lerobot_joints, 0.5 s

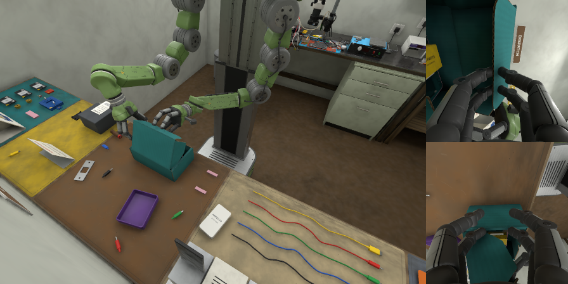R joints 6 9 41 61 143 147 -55, 555 -163 83, 1 35 -94, -100 3 0, 40, tips 19 -28 147, 18 28 146, -18 27 146, -18 -28 147. L joints -50 -9 10 87 59 58 86, 530 -55 154, 98 -3 19, -19 1 98, 0, tips 19 8 145, 18 -7 147, -18 -8 147, -18 8 146. Torso joints 746. Base. Camera 936 410 712, -59 -32 -74, -50 87 2
{"right_j1.pos": 6.3, "right_j2.pos": 9.2, "right_j3.pos": 41.4, "right_j4.pos": 61.5, "right_j5.pos": 143.0, "right_j6.pos": 146.5, "right_j7.pos": -55.1, "right_grip.pos": 32, "right_thumb_x.pos": 18.8, "right_thumb_y.pos": -28.1, "right_thumb_z.pos": 147.0, "right_index_x.pos": 18.4, "right_index_y.pos": 28.0, "right_index_z.pos": 146.5, "right_middle_x.pos": -18.4, "right_middle_y.pos": 27.0, "right_middle_z.pos": 146.3, "right_ring_x.pos": -18.4, "right_ring_y.pos": -28.5, "right_ring_z.pos": 146.6, "left_j1.pos": -50.0, "left_j2.pos": -8.7, "left_j3.pos": 10.1, "left_j4.pos": 87.3, "left_j5.pos": 58.7, "left_j6.pos": 57.7, "left_j7.pos": 86.2, "left_grip.pos": 0, "left_thumb_x.pos": 18.8, "left_thumb_y.pos": 7.7, "left_thumb_z.pos": 145.2, "left_index_x.pos": 18.4, "left_index_y.pos": -7.4, "left_index_z.pos": 147.0, "left_middle_x.pos": -18.4, "left_middle_y.pos": -8.0, "left_middle_z.pos": 147.0, "left_ring_x.pos": -18.4, "left_ring_y.pos": 8.3, "left_ring_z.pos": 146.0, "t1.pos": 745.7, "forward.pos": 0.0, "left.pos": 0.0, "turn_left.pos": 0.0}

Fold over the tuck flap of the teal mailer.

{"right_j1.pos": 5.9, "right_j2.pos": 8.9, "right_j3.pos": 40.6, "right_j4.pos": 62.0, "right_j5.pos": 143.4, "right_j6.pos": 145.3, "right_j7.pos": -54.2, "right_grip.pos": 32, "right_thumb_x.pos": 18.8, "right_thumb_y.pos": -28.1, "right_thumb_z.pos": 147.0, "right_index_x.pos": 18.4, "right_index_y.pos": 28.1, "right_index_z.pos": 146.4, "right_middle_x.pos": -18.4, "right_middle_y.pos": 31.0, "right_middle_z.pos": 148.3, "right_ring_x.pos": -18.4, "right_ring_y.pos": -29.2, "right_ring_z.pos": 147.0, "left_j1.pos": -52.8, "left_j2.pos": -17.6, "left_j3.pos": 23.7, "left_j4.pos": 99.1, "left_j5.pos": 91.9, "left_j6.pos": 64.9, "left_j7.pos": 48.6, "left_grip.pos": 4, "left_thumb_x.pos": 18.8, "left_thumb_y.pos": 11.1, "left_thumb_z.pos": 145.4, "left_index_x.pos": 18.4, "left_index_y.pos": -10.6, "left_index_z.pos": 147.3, "left_middle_x.pos": -18.4, "left_middle_y.pos": -11.6, "left_middle_z.pos": 147.3, "left_ring_x.pos": -18.4, "left_ring_y.pos": 11.6, "left_ring_z.pos": 145.9, "t1.pos": 745.1, "forward.pos": 0.1, "left.pos": 0.0, "turn_left.pos": 0.0}
